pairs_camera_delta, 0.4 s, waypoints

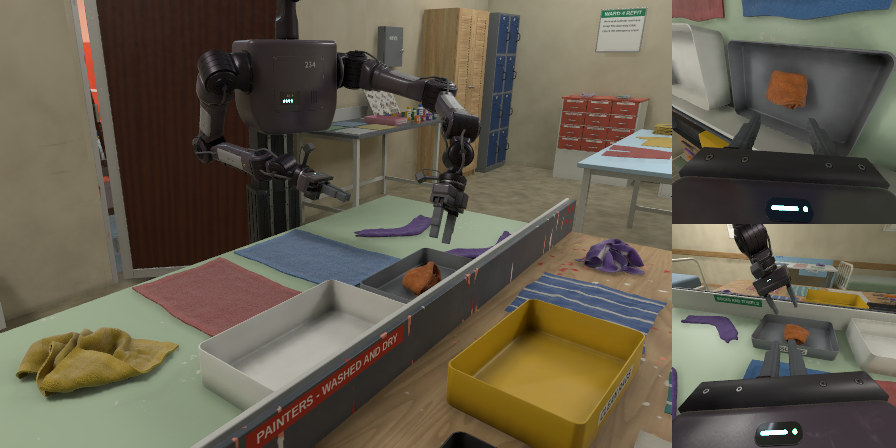R 22 -75 1387, 83 41 -37, -47 15 -87, 12. L 260 30 1272, -23 97 -11, 56 22 80, 66. Base. Camera 562, 0 -95 -31

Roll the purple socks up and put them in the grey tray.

R: position x=+0 y=+0 z=+0 rotation rx=-31.7 ry=-15.7 rz=+14.0 grip=+40 | L: position x=+22 y=-10 z=+26 rotation rx=+1.1 ry=-0.8 rz=-1.2 grip=-3
